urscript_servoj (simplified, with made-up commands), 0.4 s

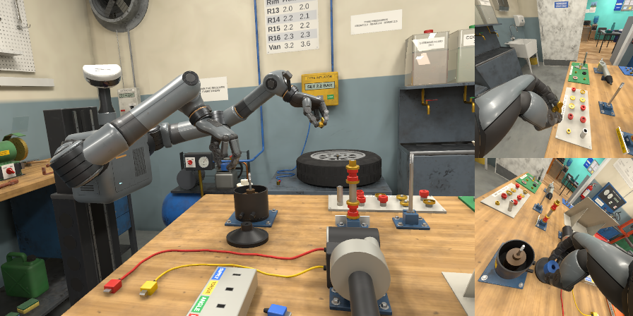R joints 73 65 -36 102 -116 100 -124, 563 -162 189, 0 1 -100, 97 -23 0, 21, tips 17 27 123, 25 66 125, 6 64 124, -14 42 56. L joints 87 42 -35 48 -128 74 -115, 799 148 267, 33 -46 -82, -81 -59 0, 8, tips 17 -32 124, 25 -59 125, 6 -55 124, -14 -43 56. Torso joints 566. Base. Camera 902 -1044 374, -32 93 -18, 95 31 -7
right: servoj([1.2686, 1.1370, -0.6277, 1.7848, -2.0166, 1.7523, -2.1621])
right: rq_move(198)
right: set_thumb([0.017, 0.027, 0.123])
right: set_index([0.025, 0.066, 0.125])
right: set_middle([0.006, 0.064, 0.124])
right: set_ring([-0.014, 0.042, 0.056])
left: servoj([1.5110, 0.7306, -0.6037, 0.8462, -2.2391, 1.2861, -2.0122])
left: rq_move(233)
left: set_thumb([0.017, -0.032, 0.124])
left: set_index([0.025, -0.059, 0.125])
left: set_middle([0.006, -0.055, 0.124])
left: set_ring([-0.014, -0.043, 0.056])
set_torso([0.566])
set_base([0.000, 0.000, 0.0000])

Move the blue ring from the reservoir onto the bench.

right: servoj([1.0165, 1.3699, -0.5613, 1.9953, -1.9658, 1.6128, -2.1018])
right: rq_move(237)
right: set_thumb([0.019, 0.043, 0.119])
right: set_index([0.024, 0.057, 0.122])
right: set_middle([0.006, 0.057, 0.121])
right: set_ring([-0.014, 0.043, 0.057])
left: servoj([1.5108, 0.7299, -0.6041, 0.8438, -2.2398, 1.2848, -2.0124])
left: rq_move(255)
left: set_thumb([0.019, -0.043, 0.120])
left: set_index([0.024, -0.049, 0.121])
left: set_middle([0.006, -0.053, 0.123])
left: set_ring([-0.013, -0.042, 0.057])
set_base([0.000, 0.000, 0.0001])
